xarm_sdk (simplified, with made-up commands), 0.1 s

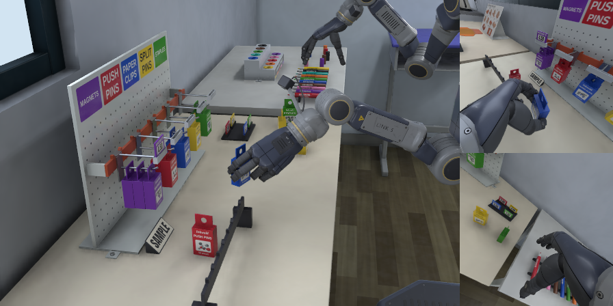R 462 -324 983, 0 0 -100, 100 0 0, 96, tips 15 -12 123, 21 106 124, 4 106 125, -13 107 122, -28 104 102. L 597 330 902, 65 -28 -71, -39 -92 0, 39, tips 15 -18 124, 24 -72 125, 6 -73 126, -10 -41 58, -22 -41 53. Base. Camera 385 1330 1388, 21 -89 -40, -98 -22 -3
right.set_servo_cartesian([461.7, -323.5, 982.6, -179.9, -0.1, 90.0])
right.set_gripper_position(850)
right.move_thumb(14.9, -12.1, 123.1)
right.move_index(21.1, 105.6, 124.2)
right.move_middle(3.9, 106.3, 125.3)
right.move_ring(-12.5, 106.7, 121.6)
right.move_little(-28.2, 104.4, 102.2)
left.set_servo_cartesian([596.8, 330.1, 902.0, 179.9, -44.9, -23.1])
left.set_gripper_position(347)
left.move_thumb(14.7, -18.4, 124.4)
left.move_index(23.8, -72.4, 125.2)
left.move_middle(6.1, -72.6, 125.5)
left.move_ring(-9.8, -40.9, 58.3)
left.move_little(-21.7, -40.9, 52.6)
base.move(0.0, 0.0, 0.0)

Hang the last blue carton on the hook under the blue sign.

right.move_thumb(14.9, -12.0, 123.1)
left.set_servo_cartesian([631.4, 313.9, 912.6, 179.8, -44.7, -14.0])
left.set_gripper_position(217)
left.move_thumb(15.9, -26.5, 123.2)
left.move_index(23.5, -68.3, 124.5)
left.move_middle(5.7, -68.7, 124.6)
left.move_ring(-9.9, -41.7, 57.5)
left.move_little(-21.4, -40.9, 52.4)
base.move(-0.1, 0.0, 0.0)
